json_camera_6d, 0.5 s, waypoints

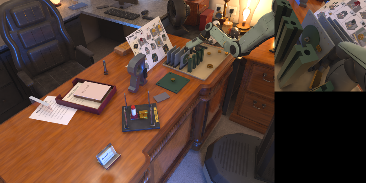R 421 -266 1740, 6 76 65, -100 1 8, 28, tips 19 21 149, 20 86 150, 8 52 85, -13 49 75. Base. Camera 983, -8 -76 -65
{"arm": {"position": [0.421, -0.266, 1.740], "rotation": [-0.059, 0.653, -0.755, -0.996, 0.007, 0.084], "gripper": 0.028, "thumb": [0.019, 0.021, 0.149], "index": [0.020, 0.086, 0.150], "middle": [0.008, 0.052, 0.085], "ring": [-0.013, 0.049, 0.075]}, "base": [0.000, 0.000, 0.000]}

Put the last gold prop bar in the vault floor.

{"arm": {"position": [0.419, -0.277, 1.730], "rotation": [-0.059, 0.652, -0.756, -0.997, 0.001, 0.079], "gripper": 0.013, "thumb": [0.020, 0.034, 0.147], "index": [0.021, 0.079, 0.148], "middle": [0.008, 0.052, 0.078], "ring": [-0.013, 0.050, 0.070]}, "base": [0.000, 0.000, 0.000]}
